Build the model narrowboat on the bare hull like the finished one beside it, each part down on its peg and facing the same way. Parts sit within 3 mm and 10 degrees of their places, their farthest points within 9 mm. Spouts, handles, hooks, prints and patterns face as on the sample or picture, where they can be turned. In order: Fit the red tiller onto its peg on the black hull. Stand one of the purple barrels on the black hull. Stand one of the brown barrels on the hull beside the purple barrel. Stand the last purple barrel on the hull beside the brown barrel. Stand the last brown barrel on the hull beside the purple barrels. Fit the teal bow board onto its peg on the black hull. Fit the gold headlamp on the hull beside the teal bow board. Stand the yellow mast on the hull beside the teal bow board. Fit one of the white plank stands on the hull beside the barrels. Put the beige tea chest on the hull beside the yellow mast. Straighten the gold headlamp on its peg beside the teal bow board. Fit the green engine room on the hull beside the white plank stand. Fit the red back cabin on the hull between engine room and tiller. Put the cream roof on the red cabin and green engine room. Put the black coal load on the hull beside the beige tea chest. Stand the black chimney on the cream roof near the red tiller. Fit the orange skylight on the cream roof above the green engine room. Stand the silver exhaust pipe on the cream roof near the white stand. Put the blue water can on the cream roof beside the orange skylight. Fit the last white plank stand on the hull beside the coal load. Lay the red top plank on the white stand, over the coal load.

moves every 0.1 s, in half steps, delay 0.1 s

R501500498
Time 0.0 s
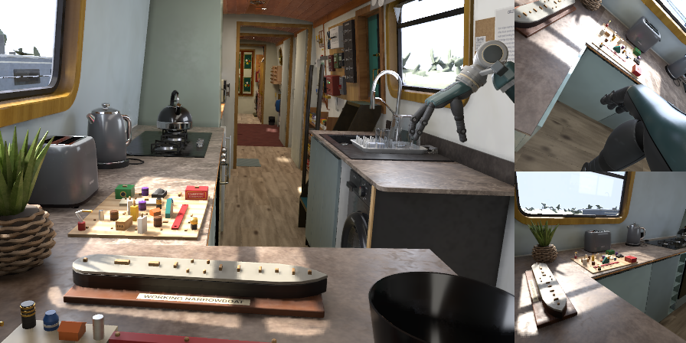C512 R617537539501600499400501505096t515488623i521606624m504606625r487607622l472604602e689544507

B500499500
B500497501
B499494502
B499491504
R501498498 B499487505
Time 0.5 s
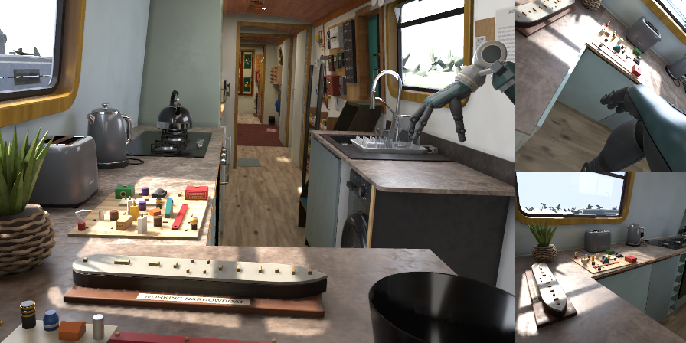C512 R617537540501600499400501504096t515488623i521606624m504606625r487607622l472604602e689544508

B498484506
B498481506
B498479507
B498476508
B497473510
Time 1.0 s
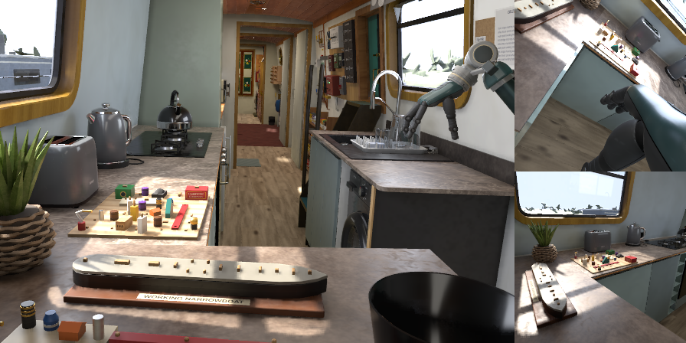C512 R615537548501600499400501502096t515488623i521606624m504606625r487607622l472604602e688544517

B497470511
R501500498 B496468512
B496466512
B496463513
B496461514
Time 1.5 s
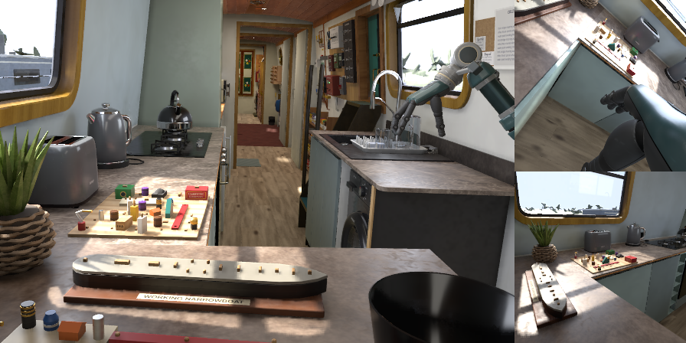C512 R612537564501600499400501497096t515488623i521606624m504606625r487607622l472604602e686544537

B496459515
B496458515
B496456515
B496454516
B496452517
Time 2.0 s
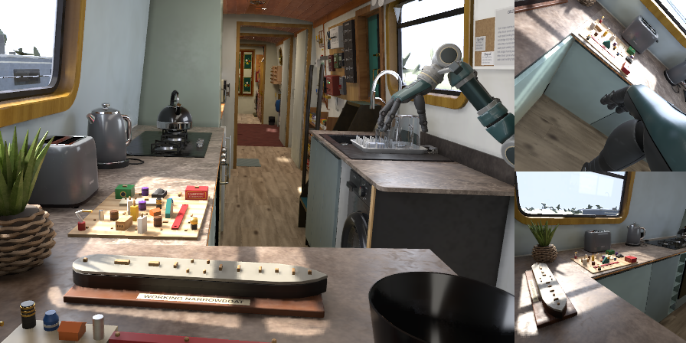C512 R607537580501600499400501492096t515488623i521606624m504606625r487607622l472604602e683544555

B495452518
B495451518
B495450518
B495449518
B495449518
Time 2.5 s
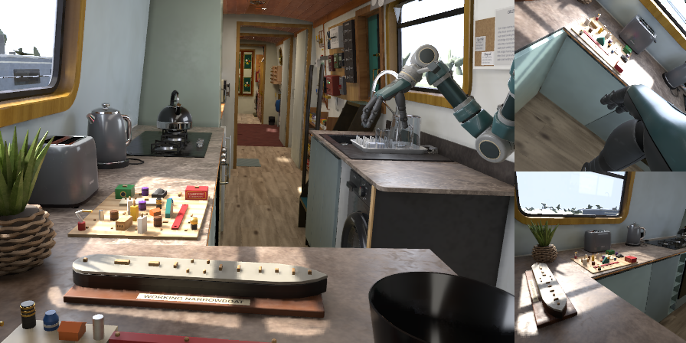C512 R600537601501600499401501486096t515488623i521606624m504606625r487607622l472604602e677544581

B495449518
B495449518
B495449518
B496449518
B496450518
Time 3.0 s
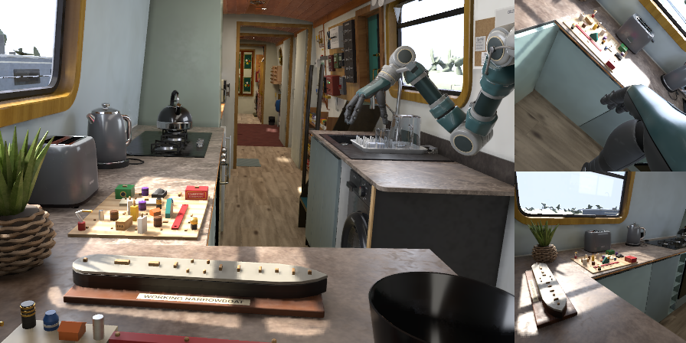C512 R591537622501600499402501479096t515488623i521606624m504606625r487607622l472604602e669544607

B495451518
B495452518
B495453517
B496454516
B496455515
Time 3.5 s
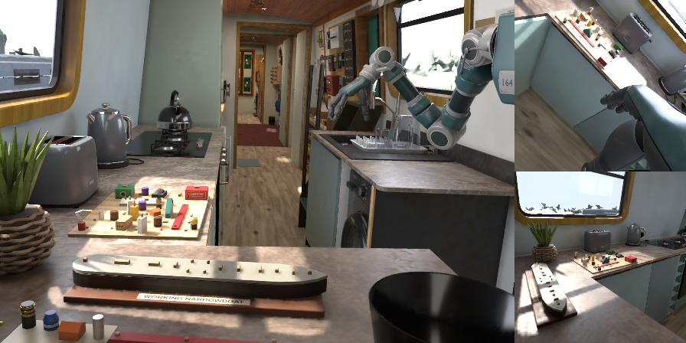C512 R581537642501600499404501473096t515488623i521606624m504606625r487607622l472604602e660544632

B496457515
B496459515
B496461514
B496463513
B496465512
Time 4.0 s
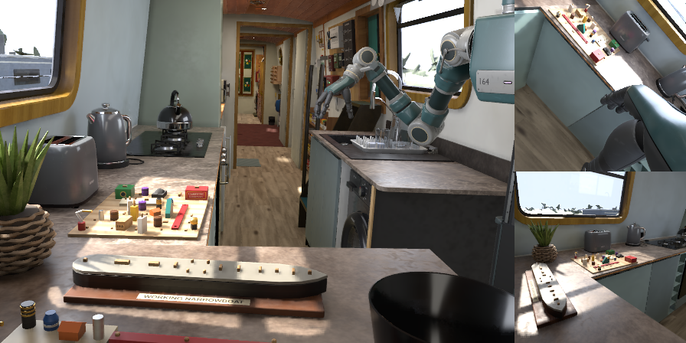C512 R571537658501600500405501467096t515488623i521606624m504606625r487607622l472604602e651544653

B497468512
B497470511
B497473510
B497476509
B498479508
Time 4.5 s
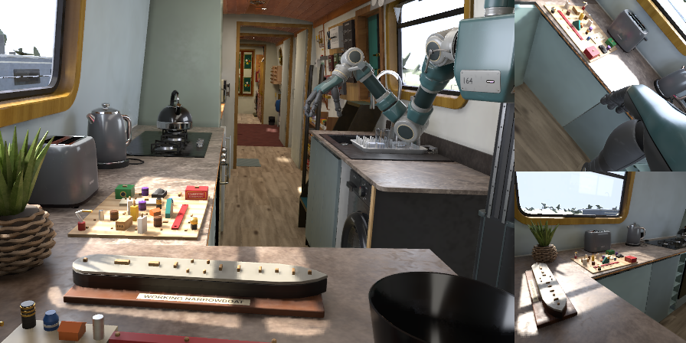C512 R564537670501600500407501464096t515488623i521606624m504606625r487607622l472604602e643544668

B498481507
B498484505
B499487504
B499490503
B499493503
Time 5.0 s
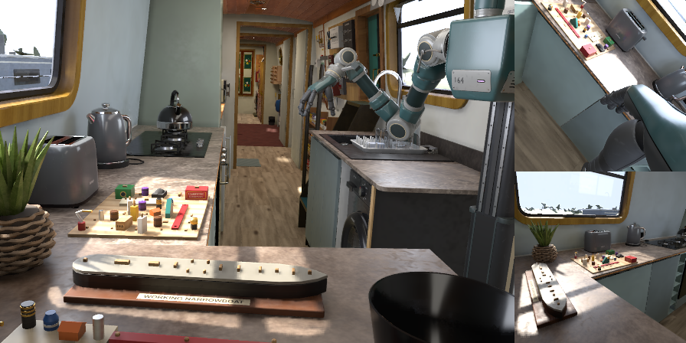C512 R560537676501600500408501462096t515488623i521606624m504606625r487607622l472604602e639544677

hold
B502498502
B507495507
B515488516
B524482525
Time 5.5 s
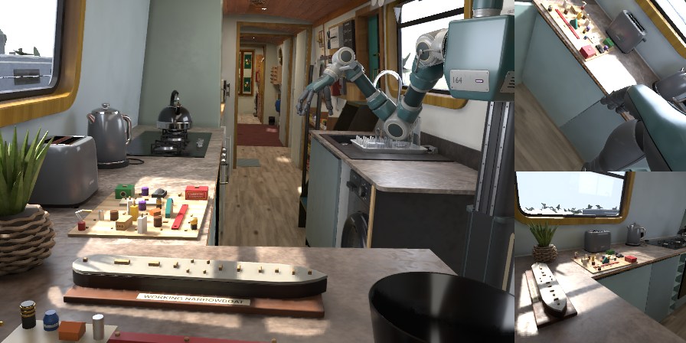C512 R557537675501600500408501460096t515488623i521606624m504606625r487607622l472604602e636544679

B533476532
B539471539
B545467545
B549465550
B553463553
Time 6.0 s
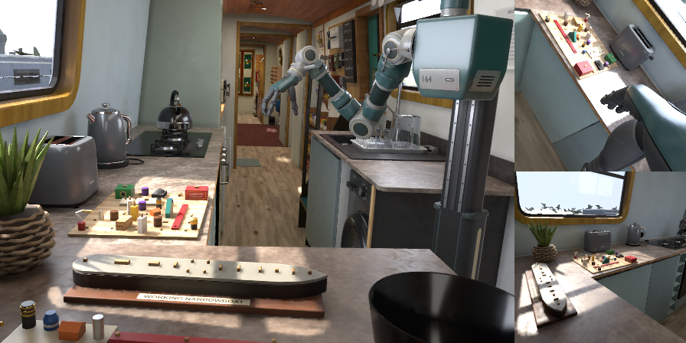C512 R517537662501600500416501446096t515488623i521606624m504606625r487607622l472604602e594544677

B555461556
B557460557
B556461557
B555462555
B552464552
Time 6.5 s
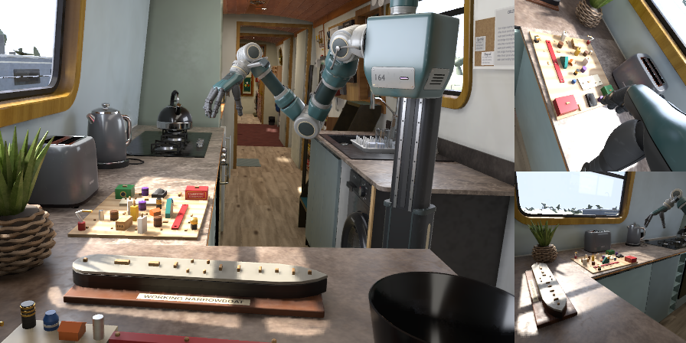C512 R470537634501600500429501430096t515488623i521606624m504606625r487607622l472604602e542544665

B548466548
B543469543
B537473537
B530478530
B522484523
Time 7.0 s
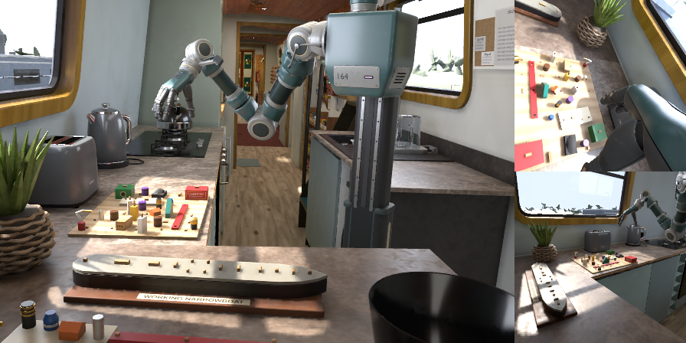C512 R441537609501600500440501420096t515488623i521606624m504606625r487607622l472604602e511544652

B513490515
B505495507
hold
hold
hold
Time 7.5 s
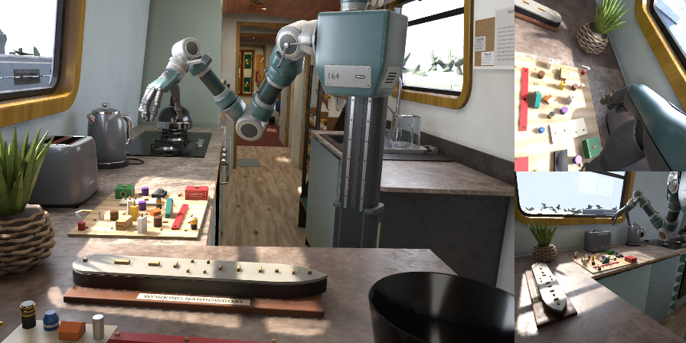C512 R435537603501600500443501418096t515488623i521606624m504606625r487607622l472604602e501544646

hold
hold
hold
hold
hold
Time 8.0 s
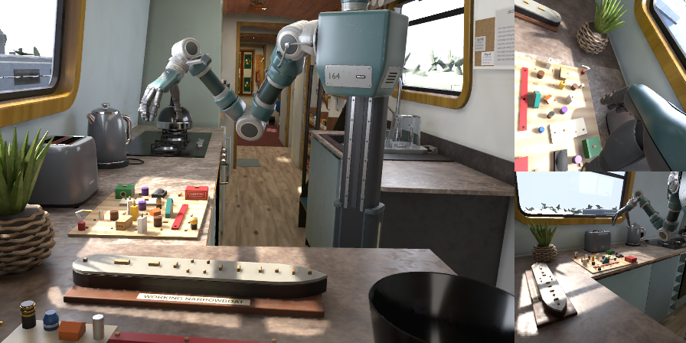C512 R435537602501600500443501418096t515488623i521606624m504606625r487607622l472604602e500544646

Rm500499500
Ri498500500m500488501r500494501l500499500
Ri496500500m500457488r500467498l502482507
Ri495500500m502443464r502439474l505451500
Rm502458455r502446453l507438474
Ri498500500m502482467r504472453l505458452
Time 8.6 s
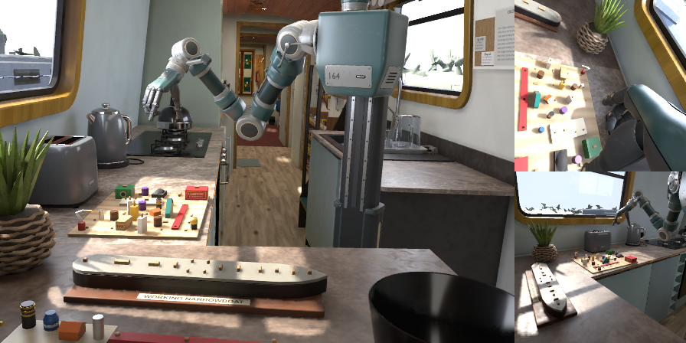C512 R435537602501600500443501418073t515488623i516604624m505548592r489546596l476552600e500544646

Rl503486463
Rm500498493l500502483
Rl500501496
R497500489499494497500t500505501i500495501m500500497r500501496l501500496e490488511
R483500468498480495500t500510502i500490502e470464527
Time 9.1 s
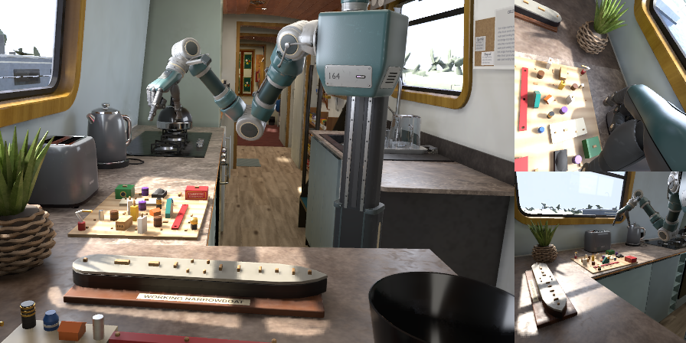C512 R434537602502600500444501417069t515489623i515604624m506543575r490540569l478539561e500543647

R465502441495464488500t500512501i500488501e437436535
R449506415493446478500t500513500i500487500e399422508
R442508407492442471500t500510500i500489500
R443504414493454469500t500511500i500488500
R452504428495468470500t500512500i500488500
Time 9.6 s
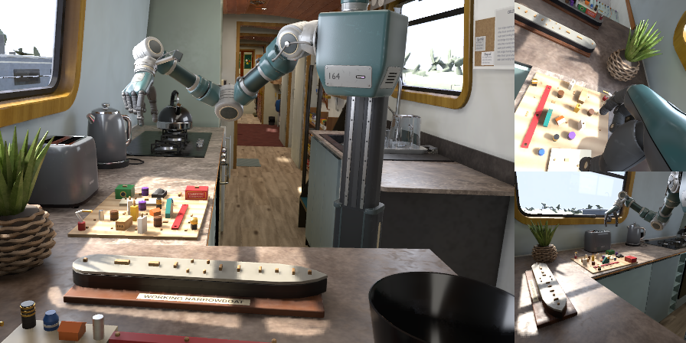C512 R424539584520598499480504402043t515506625i515586625m506543574r490540566l479539559e481528648

R457504435500478470500t500511500i500488500
R454506440503494472500t500509500i500489500
R452508441508508472500t500509500i500495500
R451514439509518473500t500501499i500496499e452470405
R446522427515538476500t501515497i502483496m500500498r500500498l500501499
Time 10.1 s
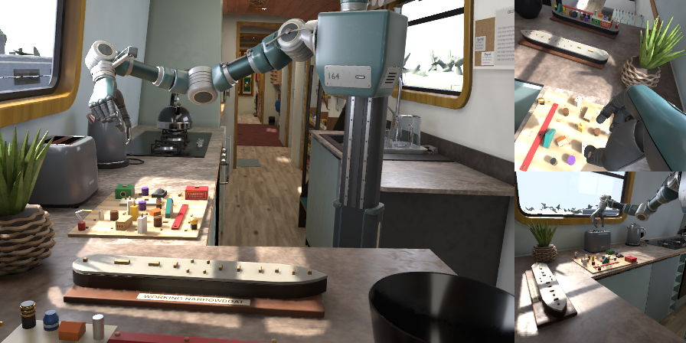C512 R411541567546588504490510401020t515522625i516570626m506543574r490540566l479539559e460514630

R441532413520558483500t500503500i499499500m500501500r500499500l500500501
R449542404515568492500t501512498i501491498m500500499r500500499l500500499
R460548403509572505500t499496501i498508502m500500501r500500501l500500501
R474554406498568521500
R488554410489560535500i499507501e539570516
